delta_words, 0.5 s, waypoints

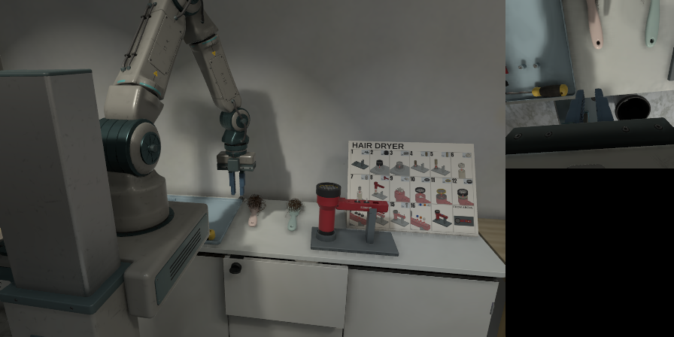R -53 400 1023, 1 100 1, 98 -1 -19, 16. Base. Camera 557, -1 31 95, 100 2 0

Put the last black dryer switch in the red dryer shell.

R left 185 down 68 away 26 cw 1
